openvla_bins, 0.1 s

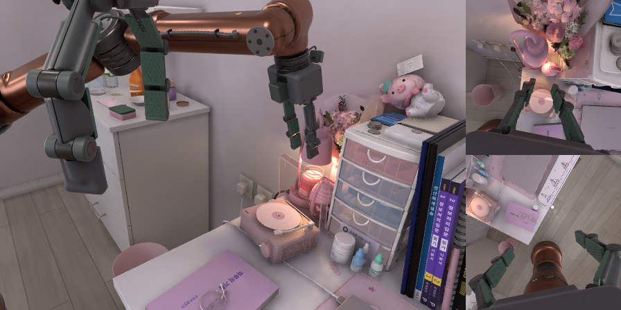R -94 -8 284, -3 89 45, -11 44 -89, 138. L 156 -25 678, 24 79 57, 50 40 -77, 41. Camera 490, 3 -89 -45

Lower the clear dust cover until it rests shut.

128 128 128 128 128 128 255 129 130 129 128 128 128 77
